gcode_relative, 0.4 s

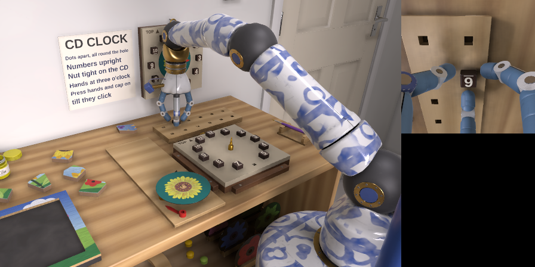R 659 46 36, 0 1 -100, 87 -49 0, 34, tips 0 -25 146, 22 12 146, -22 13 147. Base. Camera -166 559 489, 71 -53 -46, -58 -81 3

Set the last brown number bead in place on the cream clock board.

G91 G1 X-0.2 Y0.6 Z-2.9 A0.0 B0.0 C0.0 S34.0
M100 (middle) -0.1 0.2 -1.1
